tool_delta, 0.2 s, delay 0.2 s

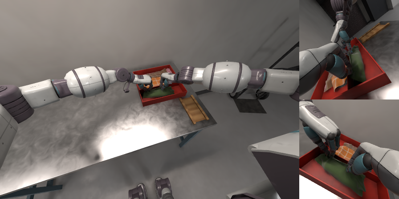R 96 603 542, -22 98 -2, -37 -7 93, 0, tips 20 52 154, 25 67 155, 9 56 79. L -10 603 528, 22 96 17, -92 27 -29, 0, tips 21 -49 152, 25 -67 154, 9 -56 79. Base. Head -14 54. Camera 673, 0 81 58, 100 0 0

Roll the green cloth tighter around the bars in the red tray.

R497504507497500499501t506534484i506466483m500500500 L499502508499498502500t504471488i506529486m500501500 B500500500 E501500
